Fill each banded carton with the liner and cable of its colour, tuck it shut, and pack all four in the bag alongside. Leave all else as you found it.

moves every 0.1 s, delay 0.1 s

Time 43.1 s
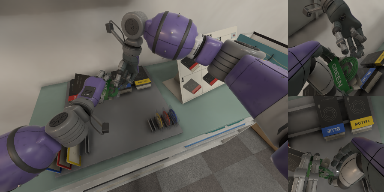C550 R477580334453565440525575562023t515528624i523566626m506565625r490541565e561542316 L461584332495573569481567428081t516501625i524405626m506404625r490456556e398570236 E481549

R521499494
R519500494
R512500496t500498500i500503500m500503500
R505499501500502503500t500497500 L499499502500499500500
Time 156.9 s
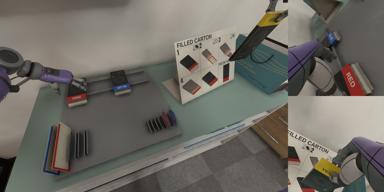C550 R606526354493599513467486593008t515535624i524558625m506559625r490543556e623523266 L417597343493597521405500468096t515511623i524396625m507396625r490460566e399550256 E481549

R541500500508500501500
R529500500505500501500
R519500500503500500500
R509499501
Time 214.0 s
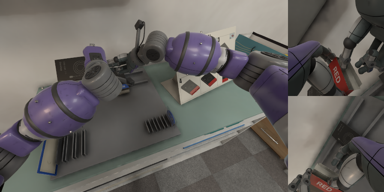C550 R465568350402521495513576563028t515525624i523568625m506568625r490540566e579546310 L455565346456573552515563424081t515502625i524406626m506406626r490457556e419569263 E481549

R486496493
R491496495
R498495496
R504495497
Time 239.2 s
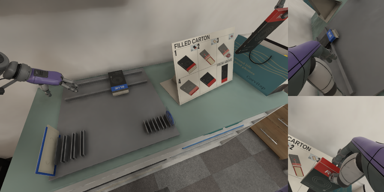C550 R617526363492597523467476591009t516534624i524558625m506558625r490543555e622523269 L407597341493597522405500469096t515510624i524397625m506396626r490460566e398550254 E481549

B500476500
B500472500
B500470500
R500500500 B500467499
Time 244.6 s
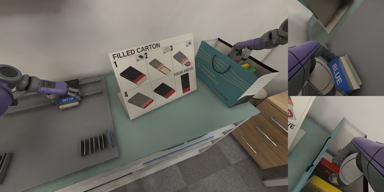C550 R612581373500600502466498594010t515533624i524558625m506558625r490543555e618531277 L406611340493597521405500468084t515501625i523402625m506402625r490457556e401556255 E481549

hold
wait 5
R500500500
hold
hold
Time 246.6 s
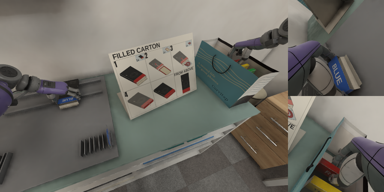C550 R612581373500600502466499594013t515532624i524560625m506560625r490543555e618530277 L406611340493597521405500468084t515501625i523402625m506402625r490457556e401556255 E481549

Rt500498500
Rt500499500i500502500m500502500r500498504
Rt500499500i500503500m500503500r500499505
R500499500t500498500m500503500r500499506 L500497500
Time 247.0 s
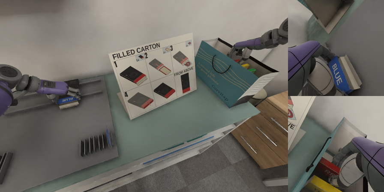C550 R612581373500600502466499594018t515530624i524563625m506563625r490542557e618530277 L406611340493597521405500468084t515501625i523402625m506402625r490457556e401556255 E481549

R501497500r500499506 L500493500
R501490501t500499500r500499505 L499487500t499493501m500504501r500499500
R500482501 L498482499
R498472501r500499502 L495477498500499498500
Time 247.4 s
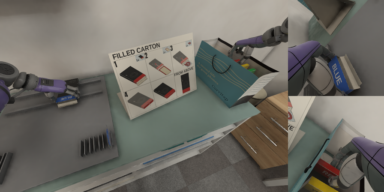C550 R612578373500600502466498594022t515528624i524565625m506565625r490541565e618530277 L406607340493597521405500468084t515501625i523402625m506402626r490457556e400554255 E481549

R497464501t500502500i499498500m500497500 L490472496500497496500
R492463498500499500500t500503500i499499500m500498500 L483470493499495493500
R486466494500497501500t501507498i499497499m500497498r500501498 L477469490499493490500
R476477488500495501500t500502500i500498500m500498500r500501500 L473470488499491488500
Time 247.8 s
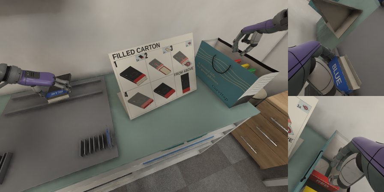C550 R610563373500600502465498594018t515530624i523564625m506563625r490540566e617529278 L401595338499598521408507463084t514501625i523402625m506402626r490456556e397551253 E481549

R466486482501494501500t500502500i500499500m500498500 L469470486499490487500
R459496477501492501500t500505499i500498499m500497499r500500498 L468470486499490486500
R454501475501491502500t500499500i500501500m500500501r500499500 L468471486499490486500
R452505474501491502500t500502500i500499500m500499500 L472474488499491488500
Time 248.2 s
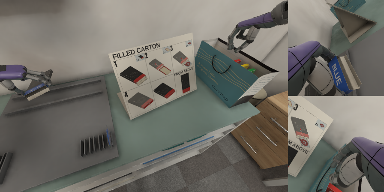C550 R595558365499600503456497590010t515535623i523561624m506560624r490541564e620526273 L389582332516597520417524450084t514501625i523402625m506402626r490456556e394546250 E481549

R451505473501491502500t500497501i501502501m500501501r500500502 L477479490499493491500
R452505474501491502500t500501500i500501500m500499499 L484486493499495494500
R451505474501490502500t500498500i500500501m500501500 L489490495500497495500
R451506475501489503500i500499500 L495495498500498498500
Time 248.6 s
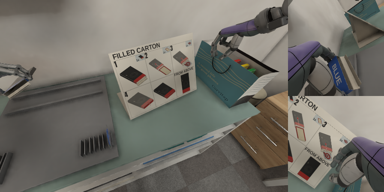C550 R574560354496600505444494583012t515534624i524562625m506560625r490540566e622524267 L380574328526594522426534442084t514501625i523402625m506402626r490456556e393541251 E481549

R453505476500489504500 Lt501493501
R452506477499488505500t500499501 L500500500
R452507478499486505500
R450508478499485506500
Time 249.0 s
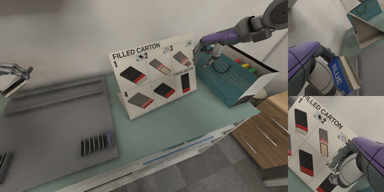C550 R553563344490599504431490572014t515532624i524561625m506561625r490540566e622525267 L379573328527594522427534441084t515501625i523402625m506402626r490456556e393540251 E481549

R450507478498485506500
R451507479498485506500
R451507479498485506500e488510524
R451507479498486506500e486510524
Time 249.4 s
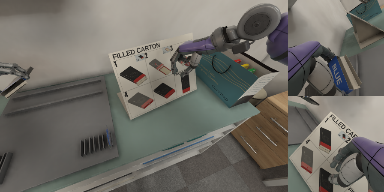C550 R532566334482598499418486556014t515532625i524561625m506561625r490540566e619529275 L379573328526594522427534441084t515501625i523402625m506402626r490456556e393540250 E481549

R451507479498486506500e482511527
R451508479498485506500e481514527
R452507480499486506500e477513528
R451507479499486505500e473516529
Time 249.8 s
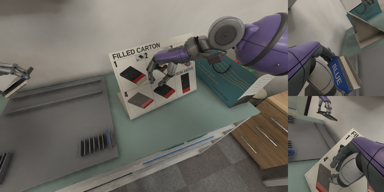C550 R511569325475596492409480537014t515532625i524561625m506561625r490540566e612534286 L379573328526594522427534441084t515501625i523402625m506402626r490456556e393540250 E481549

R451508479498486504500e470518529
R451509480498488503500e465517529
R449510481499489502500e460515529
R450510482500490500500e457513527
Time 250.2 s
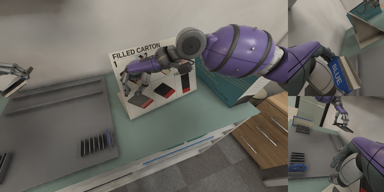C550 R489572316472595484405476520014t515532625i524561625m506561625r490540566e599540299 L379573328526594522427534441084t515501625i523402625m506402626r490456556e393540250 E481549

R450511482500491499500e453512525
R448512481500492498500e449511523
R449512482500492498500e447509519
R450511483500492498500e447507514
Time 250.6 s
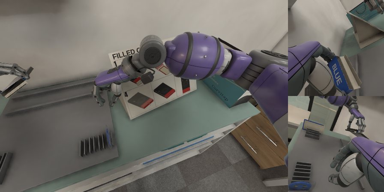C550 R467577308477595480403478507014t515532625i524561625m506561625r490540566e578546310 L379573328526594522427534441084t515501625i523402625m506402626r490456556e393540250 E481549

R450511482500492498500e445507510
R450511482501492498500e444505506
R449513482501492498500e443505502
R450512483500492498500e443504498
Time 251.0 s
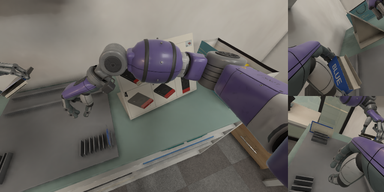C550 R446582301483596478402482495014t515532625i524561625m506561625r490540566e554549315 L379574328526594522427534441084t515501625i523402625m506402626r490456556e393540250 E481549

R449512482500492498500e442503493
R454510484501493498500
R462508486501494499500
R472507490500496499500
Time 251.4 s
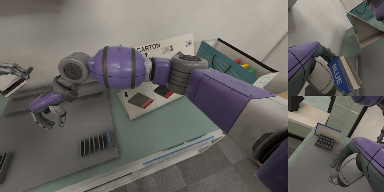C550 R426587293490597476402486483014t515532625i524561625m506561625r490540566e531550312 L379574328526594522427534441084t515501625i523402625m506402626r490456556e393540251 E481549

R482504495500498500500
R491502498
hold
R500500500500500500500
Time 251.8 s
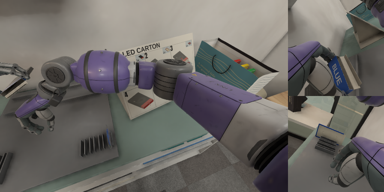C550 R419589291491597476403486480014t515532625i524561625m506561625r490540566e520551309 L379574328526594522427534441084t515501625i523402625m506402626r490456556e393540250 E481549

hold
hold
B500502500
B500506500
B500510500
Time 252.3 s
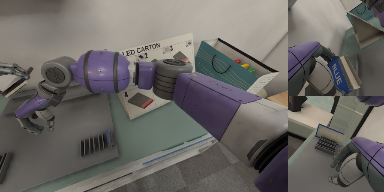C550 R419589291491597476403486480014t515532625i524561625m506561625r490540566e520551309 L379574328526594522427534441084t515501625i523402625m506402626r490456556e393540250 E481549

B500515500
B500520500
B500523500
B500527501
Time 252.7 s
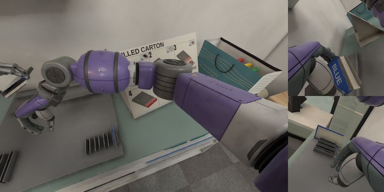C550 R419589291491597476403486480014t515532625i524561625m506561625r490540566e520551309 L379574328526594522427534441084t515501625i523402625m506402626r490456556e392540250 E481549

B500530501
B500533500
B500534500
B500537500
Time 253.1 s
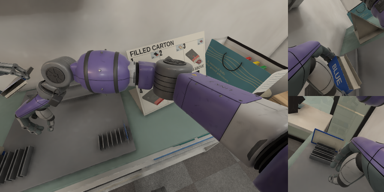C550 R419589291491597476403486480014t515532625i524561625m506561625r490540566e520551309 L379574328526594522427534441084t515501625i523402625m506402626r490456556e393540251 E481549

B500538501
B501539501
B501539501
R500500500 B500537500
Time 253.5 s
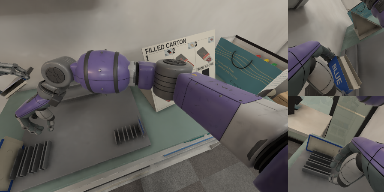C550 R419589291491597476403486480014t515532625i524561625m506561625r490540566e520551309 L379574328526594522427534441084t515501625i523402625m506402626r490456556e393540251 E481549

B500537500
B500535500
B500534501
B500531501
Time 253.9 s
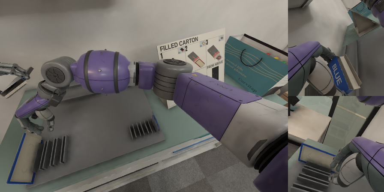C550 R419589291491597476403486480014t515532625i524561625m506561625r490540566e520551309 L379574328526594522427534441084t515501625i523402625m506402626r490456556e393540251 E481549

B500527500
B500523500
B500521500
B500517500
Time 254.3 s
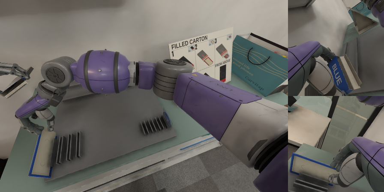C550 R419589291491597476403486480014t515532625i524561625m506561625r490540566e519551308 L379574328527594522427534441084t515501625i523402625m506402626r490456556e392540250 E481549

B500512500
B500507500
hold
hold
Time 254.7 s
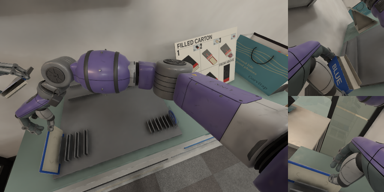C550 R419589291491597476403486480014t515532625i524561625m506561625r490540566e521551309 L380574328527594522427534441084t515501625i523402625m506402626r490456556e393540251 E481549

hold
hold
hold
R498500499501500498500
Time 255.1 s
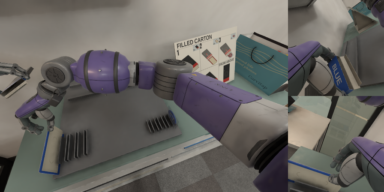C550 R419589291491597476403486480014t515532625i524561625m506561625r490540566e520551309 L379574328526594522427534441084t515501625i523402625m506402626r490456556e393540251 E481549

R496501499501500497500
R493501498501500496500
R493501498502500495500e487487498
R493500498502500495500e487484498
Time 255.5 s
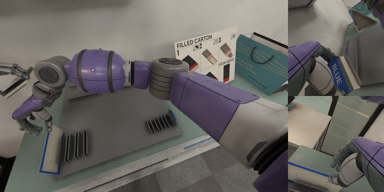C550 R417589290497597478402492480014t515532625i524561625m506561625r490540566e516547308 L379574328526594522427534441084t515501625i523402625m506402626r490456556e393540250 E481549

R495500499502500496500e490487498
R497500499e494494498
Re499498500
hold
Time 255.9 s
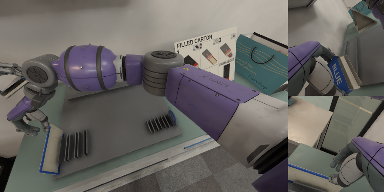C550 R416589290500598479402496480014t515532625i524561625m506561625r490540566e513544307 L379574328526594522427534441084t515501625i523402625m506402626r490456556e393540251 E481549

hold
R500504500
R501509500
R501514500
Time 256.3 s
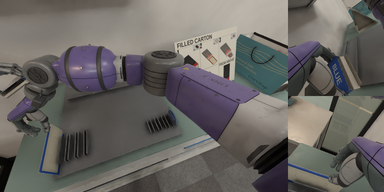C550 R416590290500598479402496480014t515532625i524561625m506561625r490540566e513544307 L379573328526594522427534441084t515501625i523402625m506402626r490456556e393540250 E481549

R502516501
R502516501
R502514501500501500500
R501510500
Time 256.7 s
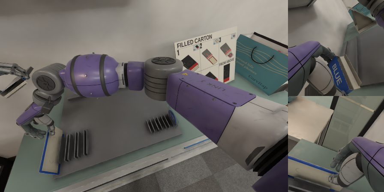C550 R417597290500598479402496480014t515532625i524561625m506561625r490540566e514548306 L379573328526594522427534441084t515501625i523402625m506402626r490456556e393540250 E481549

R500507500
hold
hold
hold
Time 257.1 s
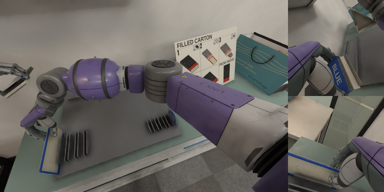C550 R417599290500598479402496480014t515532625i524561625m506561625r490540566e514550306 L379573328526594522427534441084t515501625i523402625m506402626r490456556e393540250 E481549

Rt500506499i500496500m500496500
hold
Rt500505500i500496500m500495500
Rt500503500i500496500m500495500
Rt500503500i500496500m500495500
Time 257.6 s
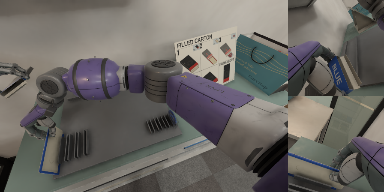C550 R417599290500598479402496480004t515538624i524557625m506556625r490540566e514550306 L379573328526594522427534441084t515501625i523402625m506402626r490456556e393540250 E481549

Rt500504500i500495500m500495500
Rt500501500i500495500m500499500
Rt501507498i499498499m500497498r500500499
Rt502515494i498495497m499493496r500500497
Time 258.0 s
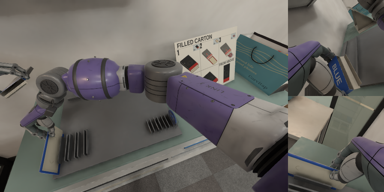C550 R417599290500598479402496480000t515539625i524552626m507554626r490540566e514550306 L379573328526594522427534441084t515501625i523402625m506402626r490456556e393540250 E481549

Rt502521491i498493496m499490494
Rt502519492r500500497
R500499500i498492496m499489494r500500497 L501500500499499500500
R500498500r500500497 L504500501498497500500
